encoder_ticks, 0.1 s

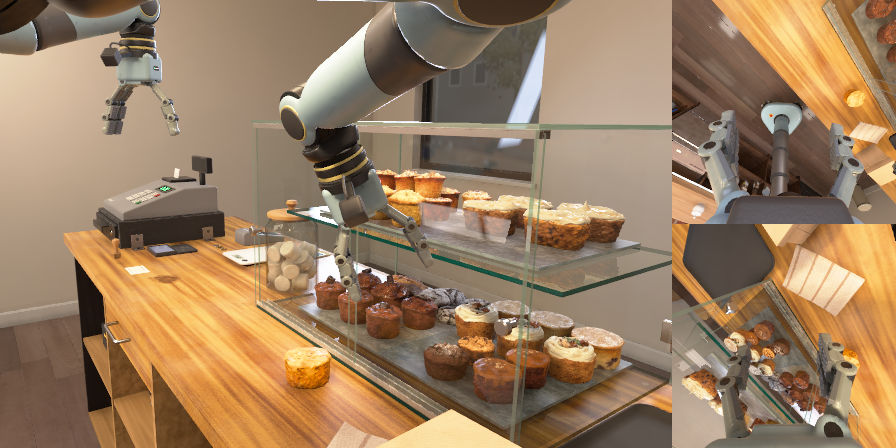R joints -21 91 128 51 -78 35, 356 -502 259, 24 -37 -90, -15 90 -41, 81. L joints 87 -22 20 -1 -108 22, 629 -4 422, 0 0 -100, 0 -100 0, 104. Torso joints 667. Camera -291 -551 453, 96 18 -19, 19 -98 1
1807,3087,3500,2627,1165,2450,81,3041,1797,2280,2036,822,2295,104,667

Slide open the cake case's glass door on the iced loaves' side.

1717,3043,3514,2444,1195,2515,74,3037,1796,2285,2034,819,2295,104,667
